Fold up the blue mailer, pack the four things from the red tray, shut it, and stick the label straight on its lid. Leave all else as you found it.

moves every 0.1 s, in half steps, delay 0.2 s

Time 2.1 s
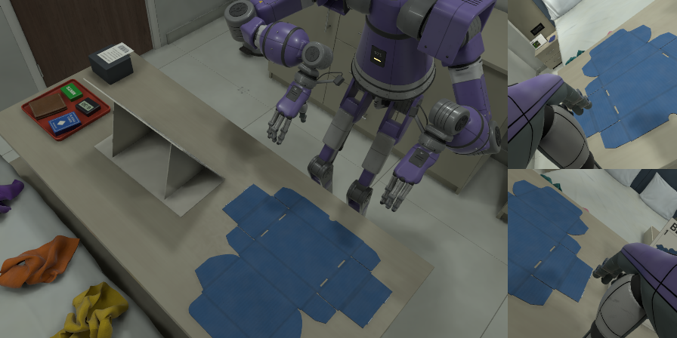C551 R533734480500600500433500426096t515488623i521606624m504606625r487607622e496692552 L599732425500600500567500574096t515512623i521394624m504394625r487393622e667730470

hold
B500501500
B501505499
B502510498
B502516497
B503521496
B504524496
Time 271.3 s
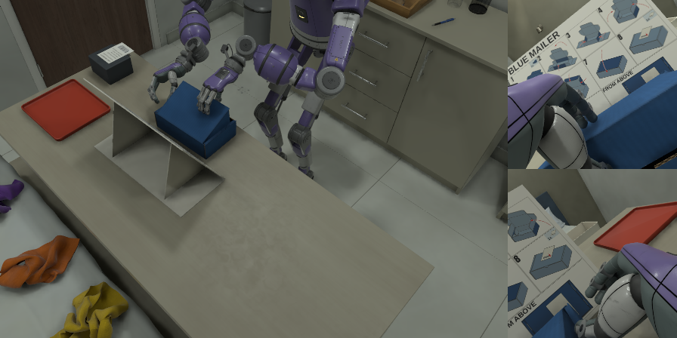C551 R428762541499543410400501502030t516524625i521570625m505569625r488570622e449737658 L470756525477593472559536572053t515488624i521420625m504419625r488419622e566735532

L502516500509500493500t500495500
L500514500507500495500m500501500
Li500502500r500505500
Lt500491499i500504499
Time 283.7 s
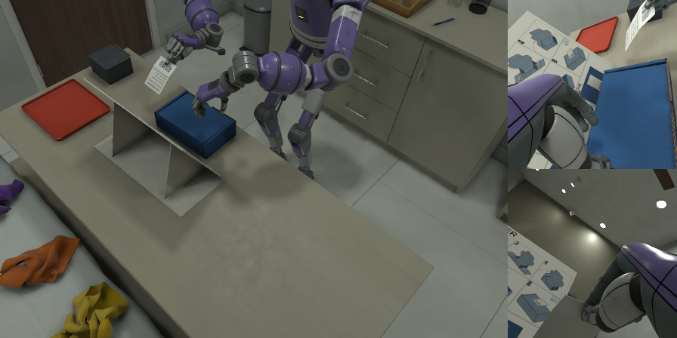C551 R437742559439545435469411467000t515541624i517551625m507545563r490542556e445729668 L474743506501600505599500487040t515481624i521425625m504425625r488425622e564714521

R566504415e531542405 L498494484500516500500
R566500413e535534401 L496492483500516500500
R566502413502498498500e541528404 L496492483502516498500
R566504413e547524405 L496492481502516498500
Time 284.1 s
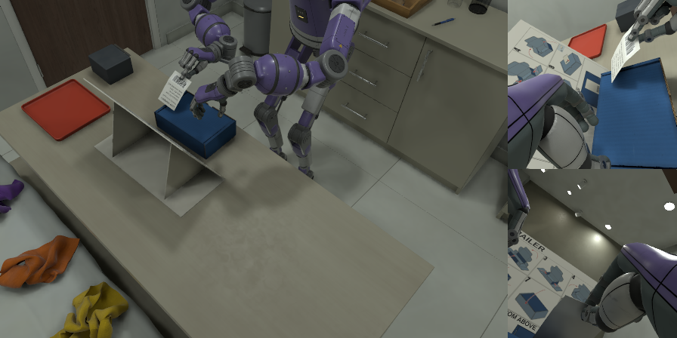C551 R453742538440546435469411466000t515541624i517551625m507545563r490542556e451739647 L473741502502600506596500473040t515481624i521425625m504425625r488425622e559711521

R550502435e538514430 L498494486502512500500
R526500469e518506466 L499498494
hold
L500500502498500500500
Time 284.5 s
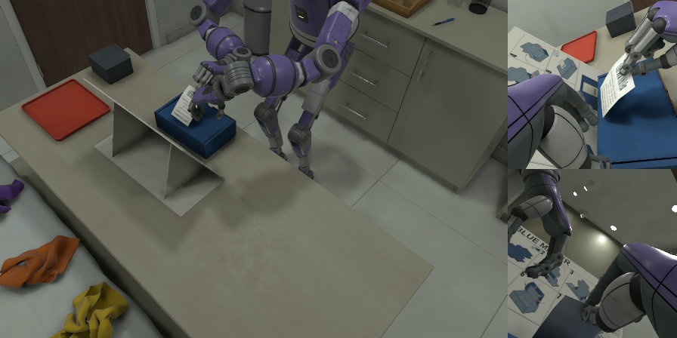C551 R462742527440547435469412465000t515541624i517551625m507545563r490542556e459742632 L473740500502600507594500467040t515481624i521425625m504425625r488425622e555708522

hold
hold
R502520502505500494500
R503538506509500491500
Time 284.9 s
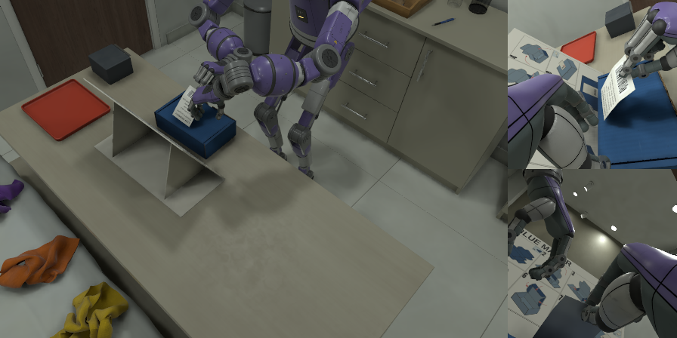C551 R461742527440547435469412465000t515541624i517551625m507545563r490542556e459742633 L473740500502600506594500467040t515481624i521425625m504425625r488425622e555708522

R509546511511500489500
R514546518513500489500
R514544518511500489500e505508511
R511538513509500489500e503504506
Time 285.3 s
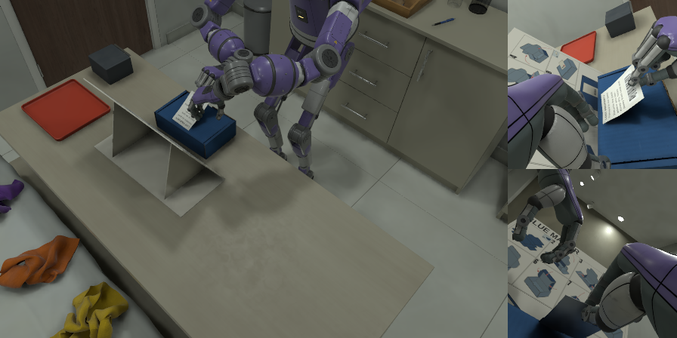C551 R464753530445557439462418457000t515541624i517551625m507545563r490542556e461745635 L473740500502600506594500467040t515481624i521425625m504425625r488425622e555708522

R505524507507500493500
hold
hold
hold
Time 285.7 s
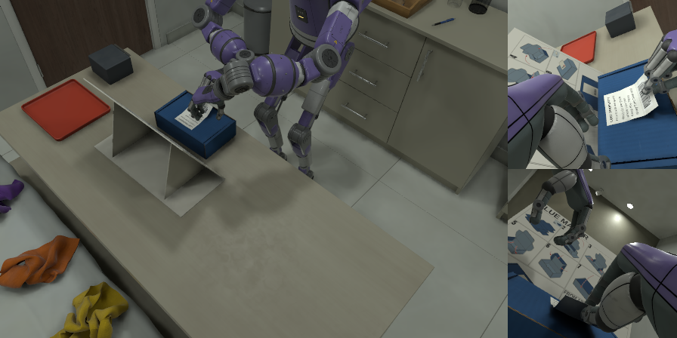C551 R465757532447562442458421455000t515541624i517551625m507545563r490542556e461745636 L473740500502600506594500467040t515481624i521425625m504425625r488425622e555708522

L473516529
L445534556
L434544569
L438546566
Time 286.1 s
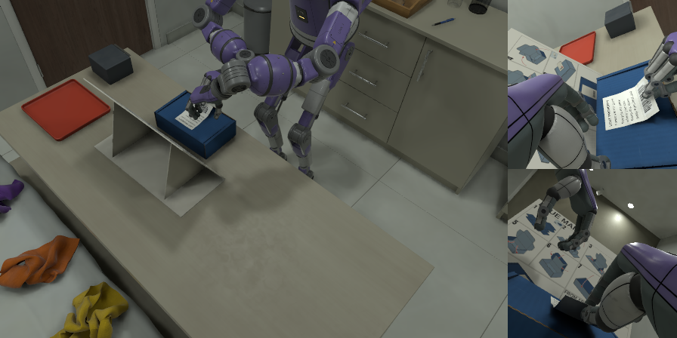C551 R465757532447562442458421454000t515541624i517551625m507545563r490542556e461745636 L465745507502600506594500467040t515481624i521425625m504425625r488425622e551710524

L449560559
L458568548
L477558528
L493536509
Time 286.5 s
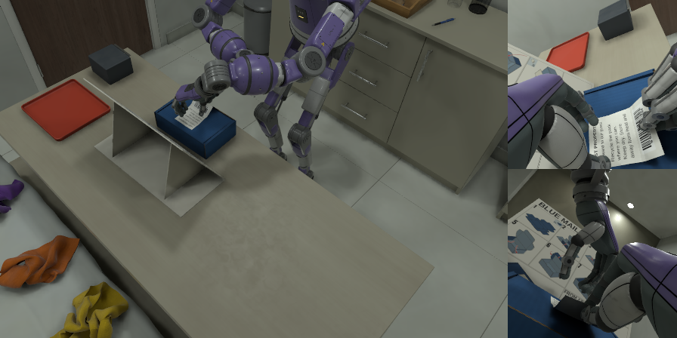C551 R465757532447562442458421454000t515541624i517551625m507545563r490542556e461745636 L455756518503600506594500467040t515481624i521425625m504425625r488425622e544716530

Rt502509497i502489496r500501500 L500524500
L500520500
hold
L502516498
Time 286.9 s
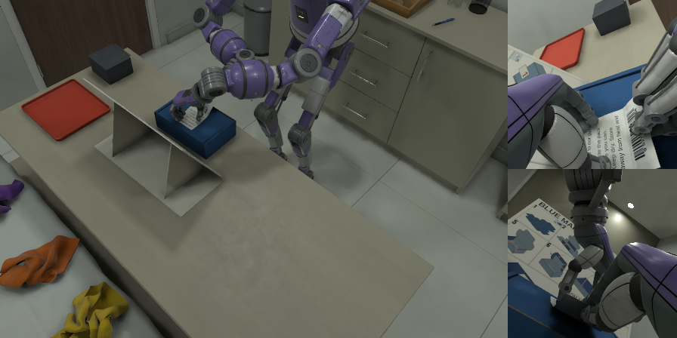C551 R465757532447562442458421454000t516540624i517551625m507545563r490543556e461745636 L454761519502600506594500467041t516482624i521425625m504427625r488425622e543718532

Lt500496500i500501500m500499501
Lt500492499i500504499m500501500
Rt501508497i500492497 Lt500487498i500506499m500502500
Rt500503499i500497499
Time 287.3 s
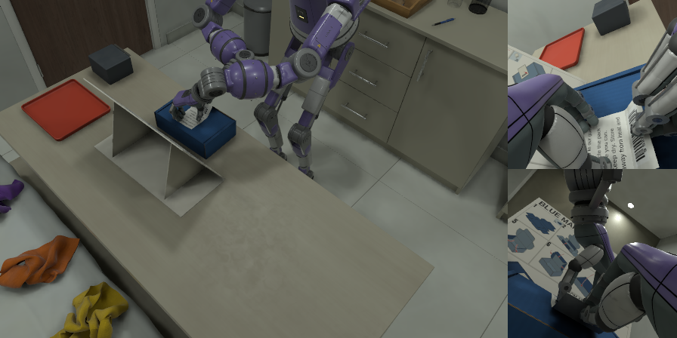C551 R465757532447562442458421454000t516540624i518551625m507545563r490543556e461745636 L454761519502600506594500467040t516482624i521427625m505427624r488425622e543718532

Rt500499500i501500500 Lt500491499
Ri501501500 Lt500499501i500499501m499500501
Rt500498500i500502500 Lt500503501i500498501
Rt501498500i500503500 Lt500504501i500497500
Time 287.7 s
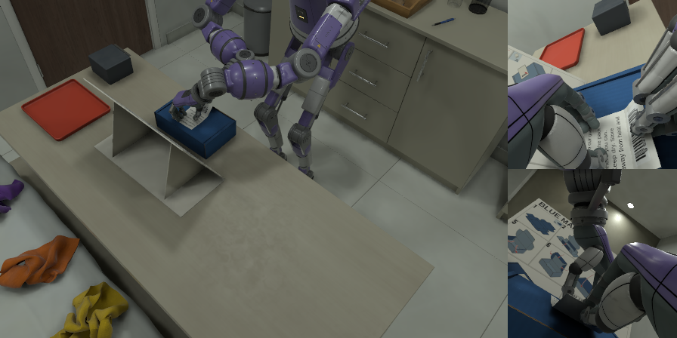C551 R465757532447562442458421454000t515538624i518551625m507545563r490543556e461745636 L454761519502600506594501466027t515472623i521431625m505428624r488425622e543718532

Rt501495500i499508500m500500502r500499502 Lt500505501i500498500m500499501
Rt501492499i499509500m500499506r500499505 Lt500506501i500498500m500498501
Rt500493499i498507500m500499507r500499505 Lt500506501
Rt500495499m500500503r500499506 Li500499500
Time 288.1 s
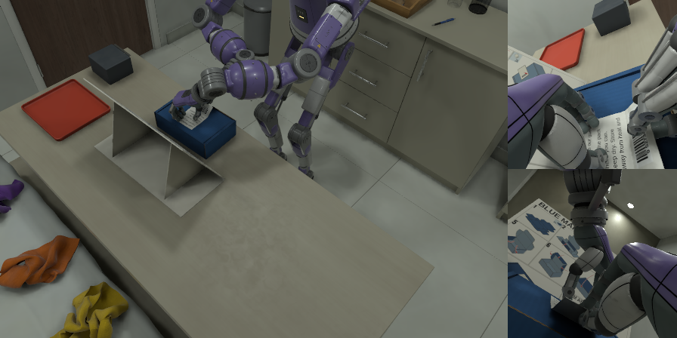C551 R465757532447562442458421455005t515532625i517558625m507544566r490542558e461745636 L454761519501600506594501466029t515472623i521428625m504428624r488425622e543718532

Rm500500502r500499505 Lt500507501
R504496502m500500502r500499504 Li500499500
R507492507t501501500m499501503
R511492511m499500502
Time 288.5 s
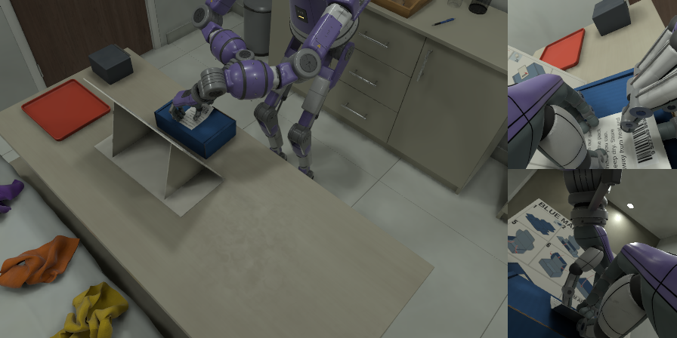C551 R465757532447561442459421455011t515526624i516562625m507543570r490541565e461745636 L454761519501600506594501467031t515474623i521427625m504428624r488425622e543718532

R514494516t500503500m500500502
R518496520t500504500m500500502
R520498522t499505500m500500502
R527496529t499505499
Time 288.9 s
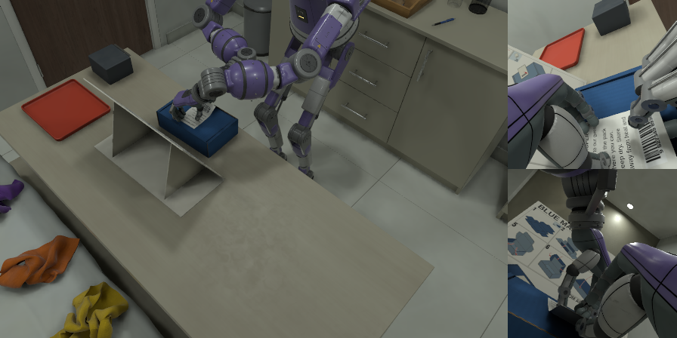C551 R467756534447562442459421455011t516527625i516562625m506544573r490540566e461746638 L454761519502600506594501467035t517478624i521427625m504429623r488425622e543718532

R530496534e504508515
R523496527e501504510
hold
hold
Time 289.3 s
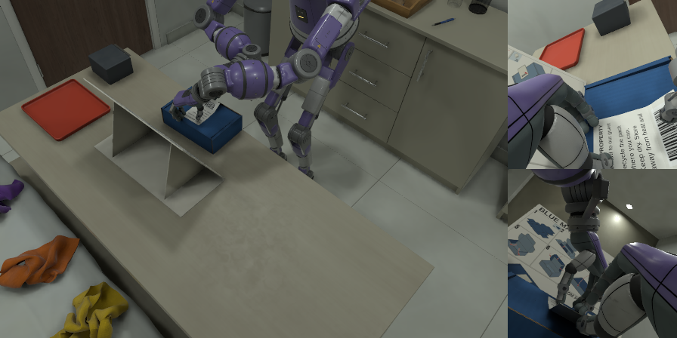C551 R472755540447561441459421455007t515531624i516562625m506544574r490540566e462747640 L454761520502600506594500467037t518479624i521427625m504428624r488425622e543718532

hold
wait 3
R496502498
hold
hold
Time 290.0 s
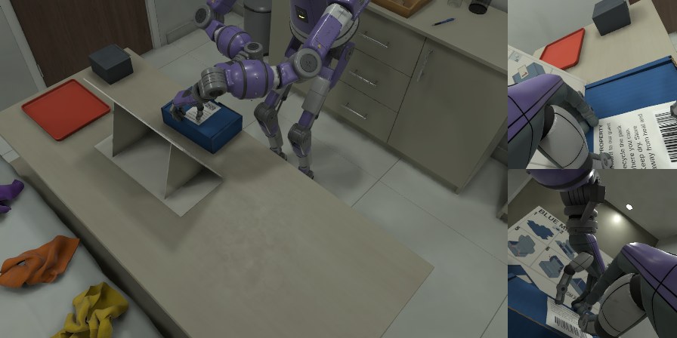C551 R472755540447562442458421455006t515532624i516562625m506544574r490540566e462747641 L454761520502600506594500467037t518479624i521427625m504428624r488425622e543718532

hold
R492484533t500493501i500507500 L504498498e505492492
R482466568t500487501i500512500 L508484503
R463464578t500483500i499517500 L523480525500498500500
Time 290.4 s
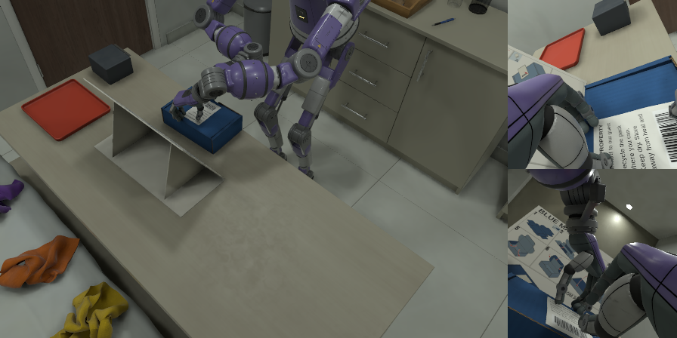C551 R471754543447562442459421454008t515530624i516563625m506544574r490540566e461747643 L454761519502600506594500467037t517479624i521427625m504427624r488425622e544718531

R444468572t500483500i499516500e453460575 L543486549500496500500t499501500i500499500
R431470563t500489500e449448577 L550498554502496500500
R427472558i500505500e455442577 L539504545
R427472560e463438582 L523514529
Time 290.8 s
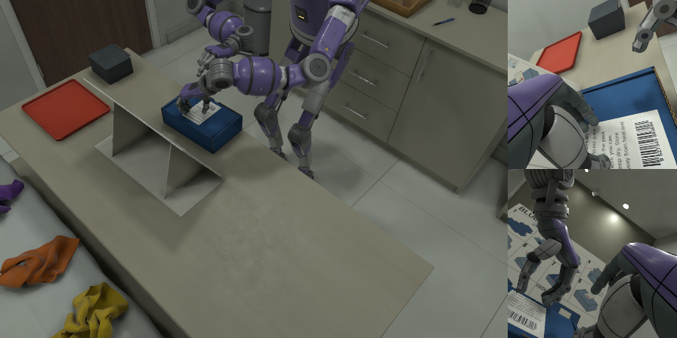C551 R460747558447562442459421454037t515511625i515583625m506544574r490540566e451739659 L462758527502600506595500469039t515480624i521426625m504426625r488425622e554722528

R431474557e471436577 L511520513
R458484536 L504520504
R485494512 L502514500
L502496500m500499501
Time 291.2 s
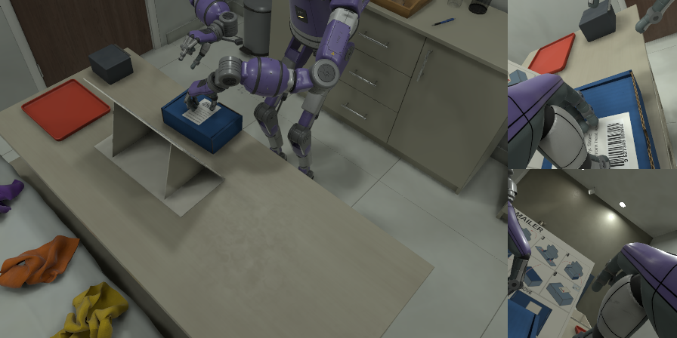C551 R447742569447562441459421454040t515509625i515584625m506544574r490540566e445727674 L465761532502600507595501469039t515480624i521426625m504427625r488425622e558725528

L506482505
L516480520m500499501
L525492531
R500500500 L521508527
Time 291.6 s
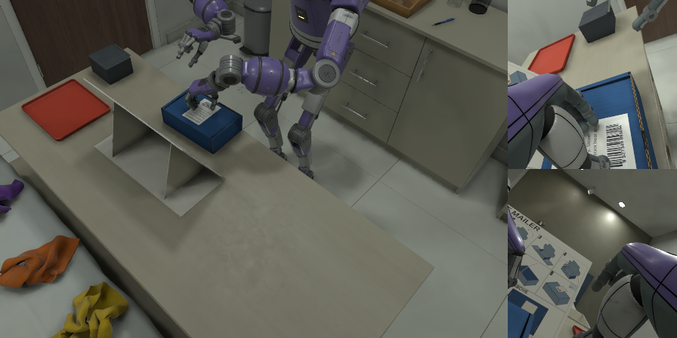C551 R447742569447562442458421454040t515509625i515584625m506544574r490540566e445727674 L466759533502600507595500469040t515480624i521426625m504426626r488425622e559725527

L511518513
L502520504
L500516500
L502496500
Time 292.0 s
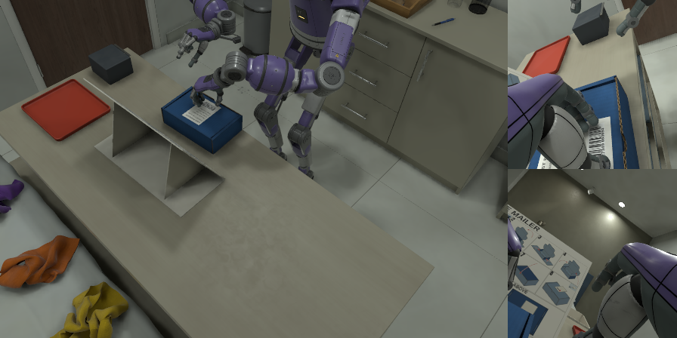C551 R447742569447562442458421454040t515509625i515584625m506544574r490540566e445727674 L469761537502600507595501469040t515480624i521426625m504426625r488425622e563727528

L504482502
L502482502
hold
hold
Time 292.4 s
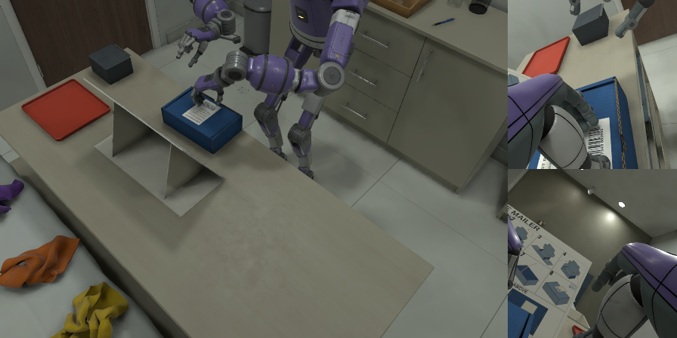C551 R447742569447562442458421454040t515509625i515584625m506544574r490540566e445727674 L469759537502600507595501469040t515480624i521426625m504425626r488425622e563726527

hold
hold
hold
R500500502
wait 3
L513466489t500507500i500494500m500494499r500494500
L527432477t500511500i500490500m500490499r500490500
